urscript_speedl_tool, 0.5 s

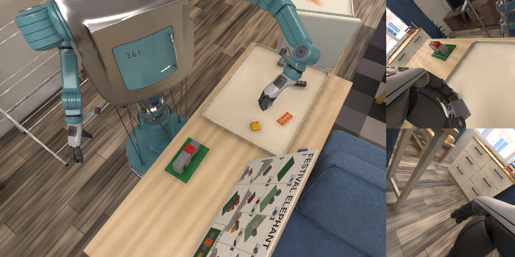R -483 963 488, 0 100 0, -17 0 -98, 96, tips 15 -12 123, 21 106 124, 4 106 125. L 265 803 590, 0 100 0, 78 0 62, 26, tips 15 -27 124, 23 -67 125, 7 -67 125. Base. Camera 1658, -2 86 51, 100 3 0

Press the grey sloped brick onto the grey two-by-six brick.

speedl(in_tool([0.000, 0.000, 0.000, 0.00, 0.00, 0.00]), a=5) # right
rq_move(0) # right
set_thumb([0.000, 0.000, 0.000]) # right
set_index([0.000, 0.000, 0.000]) # right
set_middle([0.000, 0.000, 0.000]) # right
speedl(in_tool([-0.013, -0.258, -0.034, 0.01, 0.01, 1.15]), a=5) # left
rq_move(226) # left
set_thumb([0.000, 0.000, 0.000]) # left
set_index([0.000, 0.000, 0.000]) # left
set_middle([0.000, 0.000, 0.000]) # left
set_base([0.000, 0.000, 0.000])
